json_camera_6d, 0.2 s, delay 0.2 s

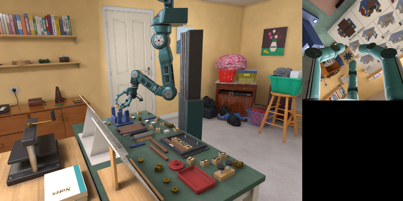R -214 32 1275, -60 75 -29, -36 -58 -73, 35, tips 0 -27 152, 20 11 151, -24 14 153. Base. Camera 526, -3 -97 -26
{"arm": {"position": [-0.214, 0.032, 1.275], "rotation": [0.716, 0.333, -0.614, -0.360, -0.578, -0.733], "gripper": 0.035, "thumb": [0.000, -0.027, 0.152], "index": [0.020, 0.011, 0.151], "middle": [-0.024, 0.014, 0.153]}, "base": [0.000, 0.000, 0.000]}

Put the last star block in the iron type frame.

{"arm": {"position": [-0.202, 0.051, 1.251], "rotation": [0.865, 0.328, -0.380, -0.214, -0.445, -0.870], "gripper": 0.020, "thumb": [0.000, -0.023, 0.152], "index": [0.019, 0.012, 0.151], "middle": [-0.020, 0.011, 0.151]}, "base": [0.000, 0.000, 0.000]}
